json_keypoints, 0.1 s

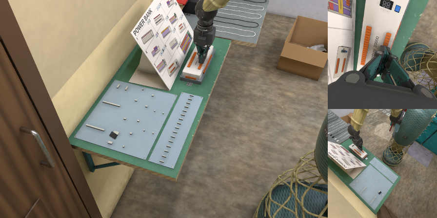R 605 -423 68, 0 0 -100, -96 27 0, 0. Camera 650 665 926, 8 -67 -74, -100 -9 -3
{"arm": {"points": [605.4, -422.7, 187.9, 615.0, -425.6, 67.9, 595.7, -420.1, 67.9]}}

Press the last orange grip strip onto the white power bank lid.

{"arm": {"points": [604.8, -423.0, 188.0, 614.6, -425.1, 68.0, 595.4, -419.5, 68.0]}}
